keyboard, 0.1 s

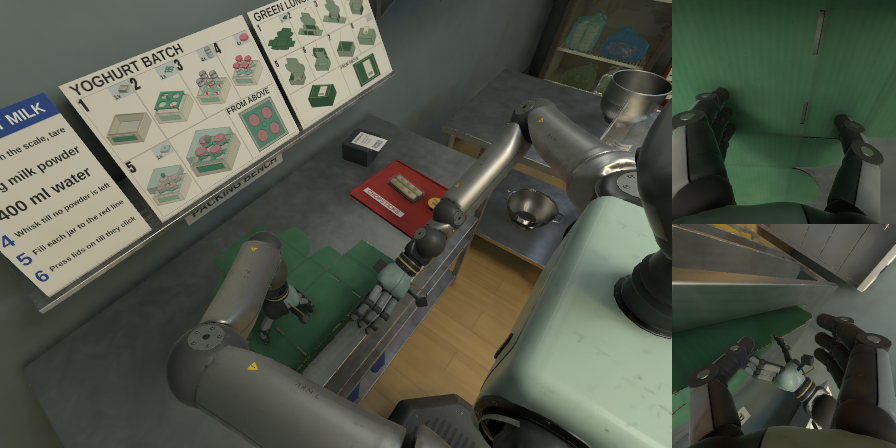R 35 787 395, -67 56 -49, -1 -67 -74, 71, tips 0 -45 145, 23 44 146, 0 44 146, -23 44 147. L -164 868 420, 0 100 0, -68 1 -73, 121, tips 0 70 145, 23 -68 147, 0 -68 147, -23 -68 147. Base. Camera 886, -3 76 65, 100 4 0

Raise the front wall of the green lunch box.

R> a7 f3 w9 q3 j1 x1 L> x15
